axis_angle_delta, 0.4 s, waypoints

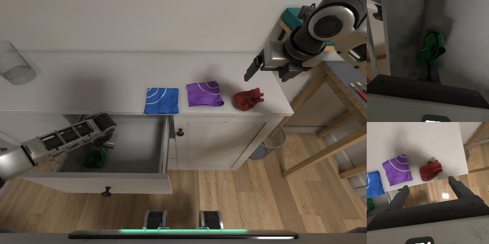R 476 -242 970, 43 -1 -90, -2 -100 0, 100. L 404 369 654, 1 50 -87, -2 -87 -50, 4. Base. Head 0 54. Camera 113 0 1251, 58 0 -81, 0 -100 0

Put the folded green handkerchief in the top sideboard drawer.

left position: 0.1 -1.9 -2.2; rotation: 1.00 0.01 0.02 4.1; gripper: 0.0
base: 0.1 0.0 0.0
head: 0.6 -0.6
